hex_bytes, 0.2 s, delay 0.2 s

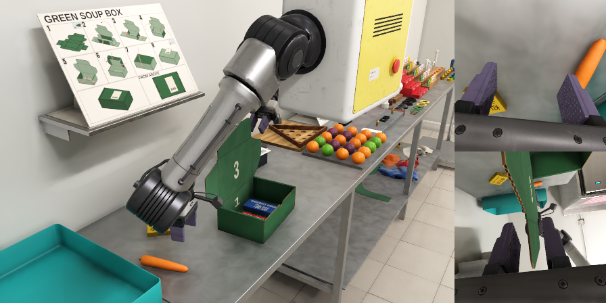R 98 500 1382, -39 64 -66, 86 0 -51, 30. L -128 688 1045, 1 100 0, -31 0 -95, 74. Base. Camera 763, 0 39 92, 100 0 0

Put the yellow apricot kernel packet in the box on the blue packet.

800800800800800800AEF6266B98018008105FC2A8800800800
